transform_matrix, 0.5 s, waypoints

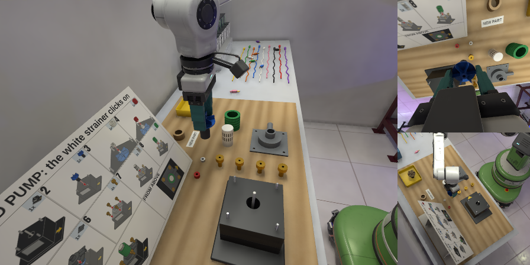R 792 59 216, 0 -1 -100, -7 -100 1, 55. Base. Camera 691 446 494, 23 -74 -63, -97 -21 -10
matrix: 0.997 -0.072 0.001 0.792 -0.072 -0.997 -0.005 0.059 0.002 0.005 -1.000 0.216; gripper: 0.055
base: 0.000 0.000 0.000

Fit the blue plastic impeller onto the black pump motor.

matrix: 0.997 -0.071 -0.001 0.669 -0.071 -0.997 -0.003 0.191 -0.001 0.003 -1.000 0.215; gripper: 0.047
